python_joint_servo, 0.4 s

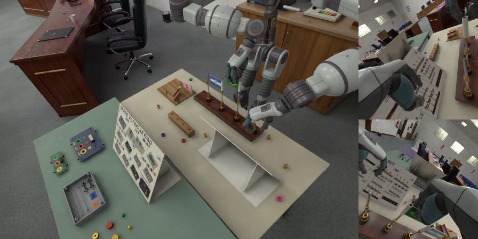R joints 94 5 -99 117 46 -103 114, 479 207 322, 7 -3 -100, 100 -7 7, 0, tips 22 49 153, 34 65 155, 9 67 154. L joints 79 80 -89 100 104 -40 -34, 596 461 240, 1 0 -100, -73 69 -1, 26, tips 21 -35 153, 34 -81 155, 9 -81 154. Torso joints 565. Base. Camera 1160 815 1017, -31 -61 -73, -80 58 -14
right.servo_j([1.635, 0.086, -1.727, 2.044, 0.802, -1.798, 1.991])
right.gripper.move(0.000)
right.move_thumb(0.022, 0.049, 0.153)
right.move_index(0.034, 0.065, 0.155)
right.move_middle(0.009, 0.067, 0.154)
left.servo_j([1.379, 1.397, -1.558, 1.752, 1.823, -0.695, -0.601])
left.gripper.move(0.026)
left.move_thumb(0.021, -0.035, 0.153)
left.move_index(0.034, -0.081, 0.155)
left.move_middle(0.009, -0.081, 0.154)
torso.move(0.565)
base.move(0.000, 0.000, 0.000)

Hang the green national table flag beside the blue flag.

right.servo_j([1.583, 0.078, -1.809, 2.011, 0.724, -1.749, 2.023])
right.move_thumb(0.025, 0.060, 0.149)
right.move_index(0.033, 0.059, 0.153)
right.move_middle(0.008, 0.064, 0.152)
